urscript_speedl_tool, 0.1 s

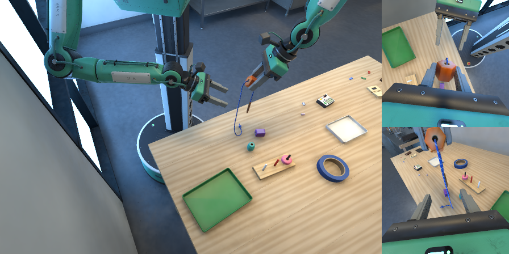R 123 578 572, 90 42 -10, -11 0 -99, 65. L 209 499 561, -49 87 1, 7 3 100, 39. Camera 816, 0 80 60, 100 0 0

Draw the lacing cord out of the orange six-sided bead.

speedl(in_tool([0.007, 0.000, 0.134, 0.00, 0.00, 0.00]), a=5) # right
rq_move(105) # right
speedl(in_tool([0.000, 0.000, 0.000, 0.00, 0.00, 0.00]), a=5) # left
rq_move(187) # left
